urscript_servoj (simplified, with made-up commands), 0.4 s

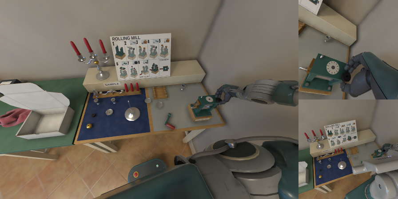R joints 32 126 -72 124 48 -20 72, 305 -510 201, 0 0 -100, 89 -45 0, 33, tips 15 23 124, 23 71 126, 6 71 126, -10 40 66, -21 39 59. Torso joints 734. Camera 119 -29 665, 55 -18 -82, -31 -95 0
servoj([0.5566, 2.1970, -1.2532, 2.1724, 0.8419, -0.3514, 1.2627])
rq_move(168)
set_thumb([0.015, 0.023, 0.124])
set_index([0.023, 0.071, 0.126])
set_middle([0.006, 0.071, 0.126])
set_ring([-0.010, 0.040, 0.066])
set_little([-0.021, 0.039, 0.059])
set_torso([0.734])

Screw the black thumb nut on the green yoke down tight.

servoj([0.5646, 2.1888, -1.2540, 2.1753, 0.8292, -0.3697, 1.2677])
rq_move(241)
set_thumb([0.015, 0.036, 0.122])
set_index([0.023, 0.063, 0.126])
set_middle([0.006, 0.063, 0.124])
set_ring([-0.010, 0.040, 0.065])
